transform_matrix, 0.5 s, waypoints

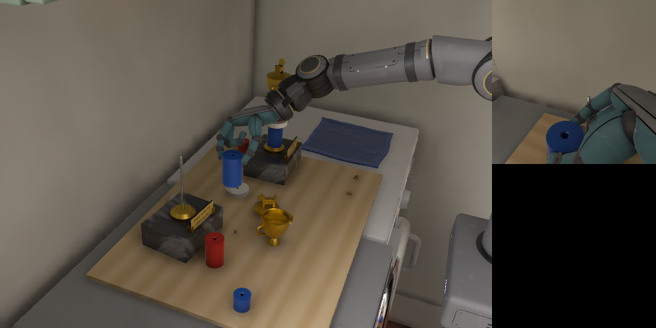R 598 191 231, 0 70 -71, 100 0 -1, 20, tips 13 16 104, 12 61 105, 6 37 53. Base. Camera 279 936 702, 31 -80 -52, -92 -38 4
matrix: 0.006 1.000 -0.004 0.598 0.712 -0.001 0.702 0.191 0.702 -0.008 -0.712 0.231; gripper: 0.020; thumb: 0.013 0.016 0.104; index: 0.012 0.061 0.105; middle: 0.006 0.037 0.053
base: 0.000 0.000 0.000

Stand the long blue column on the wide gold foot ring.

matrix: 0.131 0.984 0.124 0.706 0.698 -0.180 0.693 0.193 0.704 -0.004 -0.710 0.271; gripper: 0.006; thumb: 0.014 0.029 0.101; index: 0.015 0.048 0.102
